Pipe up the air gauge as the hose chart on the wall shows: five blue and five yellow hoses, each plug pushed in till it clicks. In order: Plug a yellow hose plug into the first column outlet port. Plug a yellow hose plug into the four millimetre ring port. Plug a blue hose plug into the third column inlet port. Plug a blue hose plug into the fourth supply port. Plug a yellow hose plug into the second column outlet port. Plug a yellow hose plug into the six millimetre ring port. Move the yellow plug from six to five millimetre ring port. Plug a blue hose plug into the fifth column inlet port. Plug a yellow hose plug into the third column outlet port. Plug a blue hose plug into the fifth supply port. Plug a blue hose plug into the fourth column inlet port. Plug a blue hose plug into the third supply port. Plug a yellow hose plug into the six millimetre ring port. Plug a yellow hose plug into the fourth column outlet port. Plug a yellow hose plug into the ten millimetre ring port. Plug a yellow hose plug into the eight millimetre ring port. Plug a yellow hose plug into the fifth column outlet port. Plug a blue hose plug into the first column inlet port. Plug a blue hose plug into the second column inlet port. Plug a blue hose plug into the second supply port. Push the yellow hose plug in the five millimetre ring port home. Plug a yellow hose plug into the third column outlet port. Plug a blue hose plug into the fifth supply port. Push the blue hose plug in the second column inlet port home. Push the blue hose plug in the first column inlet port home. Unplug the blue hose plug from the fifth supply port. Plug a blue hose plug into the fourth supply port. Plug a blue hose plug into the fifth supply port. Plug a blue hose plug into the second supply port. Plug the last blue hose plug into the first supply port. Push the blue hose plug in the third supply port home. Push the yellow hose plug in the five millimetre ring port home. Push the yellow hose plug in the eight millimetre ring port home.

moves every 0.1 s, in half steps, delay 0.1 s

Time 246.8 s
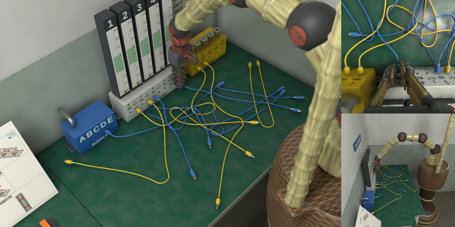C548 R494781552496600503428499430018e541639487

hold
hold
hold
hold
hold
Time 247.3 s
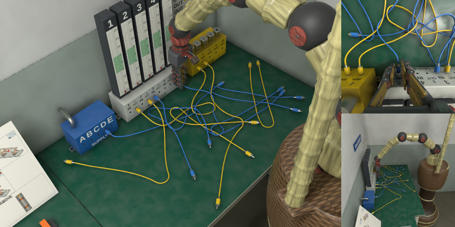C548 R494781552496600503428499430018e541639487

hold
hold
hold
hold
hold
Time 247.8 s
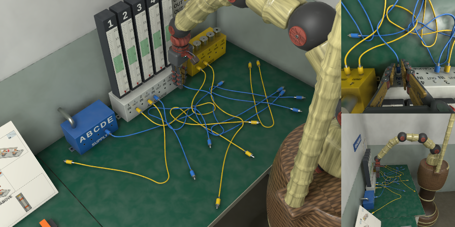C548 R494781552496600503428499430018e541639487

hold
hold
hold
hold
hold
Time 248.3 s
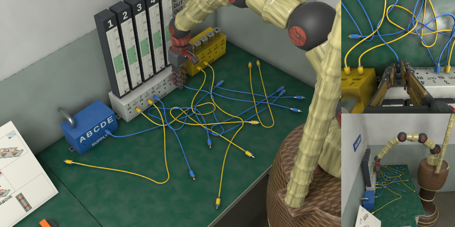C548 R494781552496600503428499430018e541639487

hold
hold
hold
hold
hold
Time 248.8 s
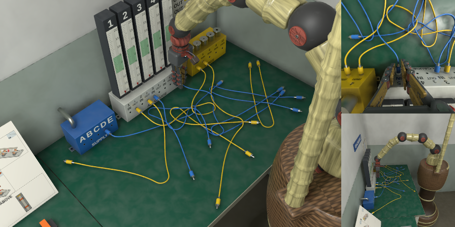C548 R494781552496600503428499430018e541639487

hold
hold
hold
hold
hold
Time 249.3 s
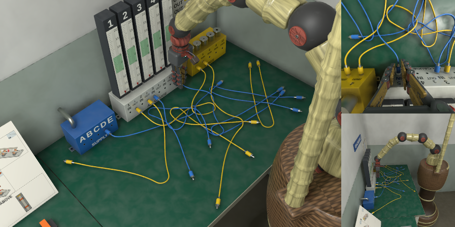C548 R494781552496600503428499430018e541639487

hold
hold
hold
hold
hold
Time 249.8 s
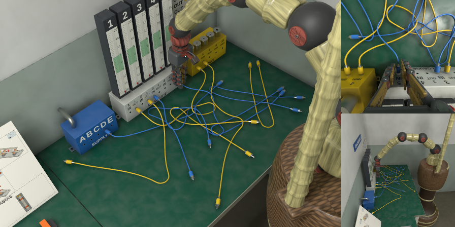C548 R494781552496600503428499430018e541639487

hold
hold
hold
hold
hold
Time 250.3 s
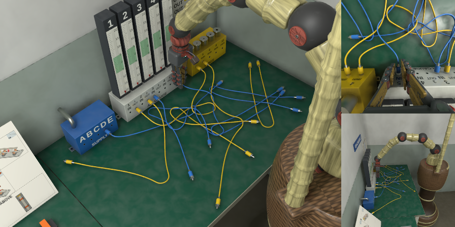C548 R494781552496600503428499430018e541639487

hold
hold
hold
hold
hold
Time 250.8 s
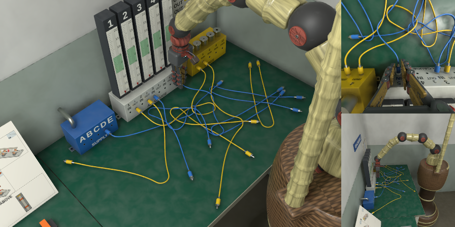C548 R494781552496600503428499430018e541639487

hold
hold
hold
hold
hold
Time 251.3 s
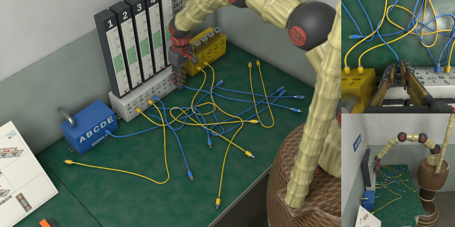C548 R494781552496600503428499430018e541639487

hold
hold
hold
hold
hold
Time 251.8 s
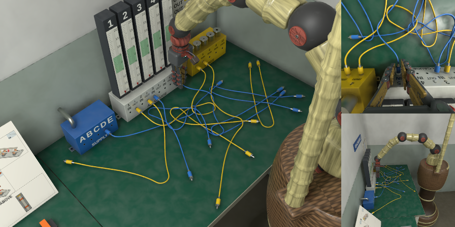C548 R494781552496600503428499430018e541639487

hold
hold
hold
hold
hold
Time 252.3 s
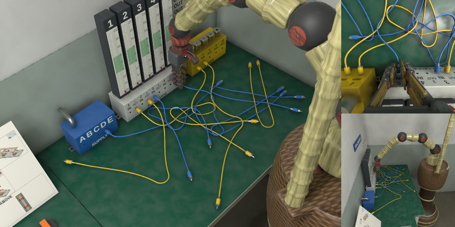C548 R494781552496600503428499430018e541639487

hold
R503472495
R505448489500498500514
R506432471502492500500
R511434448500486500500
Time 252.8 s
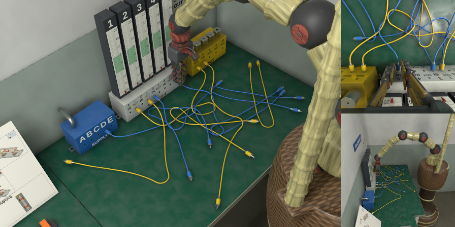C548 R494775550496600503429499429018e542635486

R516450425500476500500
R519474408500468498500
R520490400498462498500
R521494402498458500500
R521496404498458500500
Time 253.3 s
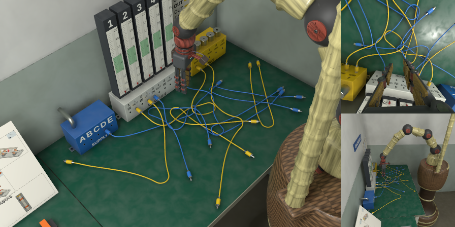C548 R498766528496600502451500413032e544618474

R521496404500458500500
R521496406500454498500
R521498406498454498500
R519498408498454500500
R519496408498452500500
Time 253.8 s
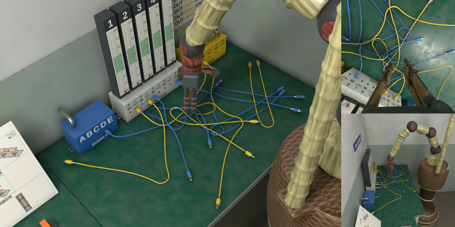C548 R502766502495600501491500400032e545609462

R519496408498452500500
R520496410498452500500
R520498410500452498500
R518496411500452500500
R517496409498452500500
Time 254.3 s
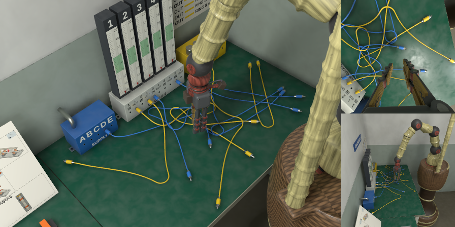C548 R507766478496600499536500407032e546603451

R519498408498454500500
R520498410498454500500
R521498408498454500500
R519496406498454500500
R521496404498456500500
